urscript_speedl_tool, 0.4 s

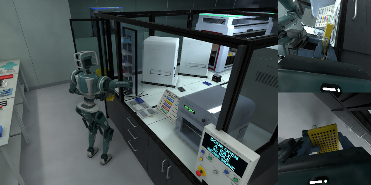R -380 1148 2005, 0 100 0, 98 0 -20, 82. L -419 1157 1987, 98 -1 -19, 1 100 0, 17. Base. Camera 1254, 0 48 88, 100 0 0

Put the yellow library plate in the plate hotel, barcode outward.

speedl(in_tool([0.000, 0.000, 0.000, 0.01, 0.00, 0.00]), a=5) # right
rq_move(86) # right
speedl(in_tool([0.000, 0.000, 0.000, 0.00, 0.00, 0.00]), a=5) # left
rq_move(238) # left
set_base([0.000, 0.000, 0.000])
